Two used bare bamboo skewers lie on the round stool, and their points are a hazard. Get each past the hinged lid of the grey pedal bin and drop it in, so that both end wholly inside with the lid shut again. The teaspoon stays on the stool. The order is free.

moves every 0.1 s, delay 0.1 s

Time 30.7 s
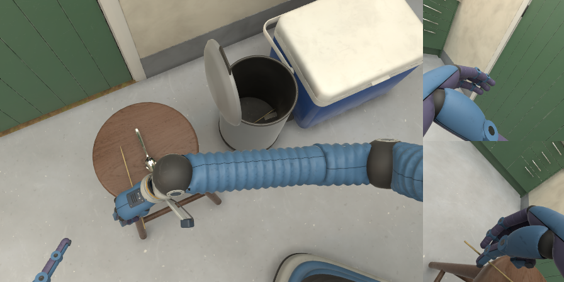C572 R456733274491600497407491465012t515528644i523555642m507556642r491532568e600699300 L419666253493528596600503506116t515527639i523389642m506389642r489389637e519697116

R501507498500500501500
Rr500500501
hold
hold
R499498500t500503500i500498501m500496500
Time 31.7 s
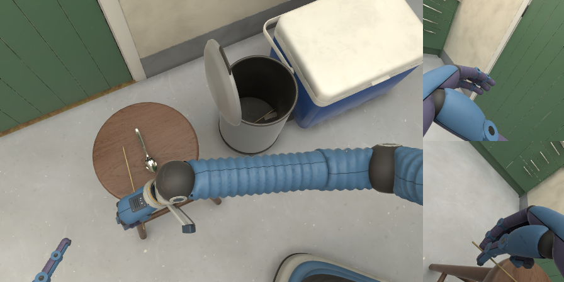C572 R455735273490599497407490466002t515532644i524550642m507549642r491531570e602700297 L419666253493529596600503506116t515527639i523389642m506389642r489389637e519697116

Rt500503500i500500499m499500499r500500499
Rr500500498
Rr500501497
Rm500499499
R500496500
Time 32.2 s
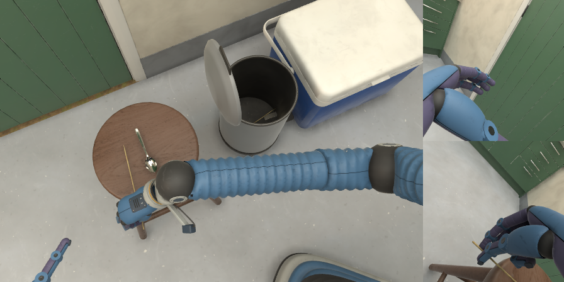C572 R455735273490599497407490466002t515533644i524550642m506549642r491532568e602700297 L419666253493529596600503506116t515527639i523389642m506389642r489389637e519697116

R500485500
R501472500
R506459501499501500500
R513452504498502501500
R524452508496503501500
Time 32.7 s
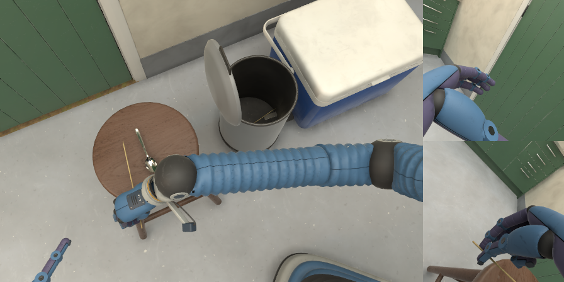C572 R457723273490599496406489467002t515533644i524550642m506549642r491532567e601699299 L419666254493528596600503506116t515527639i523389642m506389642r489389637e519697116

R533457511494504501500e525500509
R538460512493505501500
R539461513493506502500
R540461513493506502500
R541462513493505501500
